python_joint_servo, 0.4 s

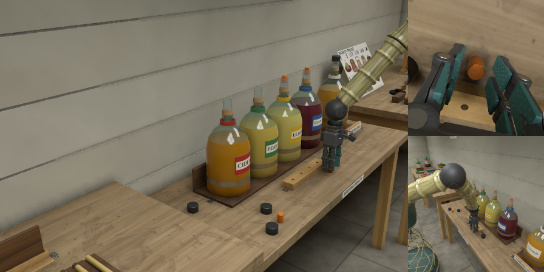R joints 126 40 21 116 -78 -41 49, 642 -304 40, 1 0 -100, -9 100 0, 38. Torso joints 563. Base. Camera -132 1107 770, 69 -63 -36, -68 -73 -3
arm.servo_j([2.207, 0.693, 0.373, 2.026, -1.360, -0.716, 0.849])
arm.gripper.move(0.038)
torso.move(0.563)
base.move(0.000, 0.000, 0.000)

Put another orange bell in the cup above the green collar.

arm.servo_j([2.207, 0.691, 0.372, 2.027, -1.359, -0.715, 0.859])
arm.gripper.move(0.014)
base.move(0.000, 0.000, 0.001)
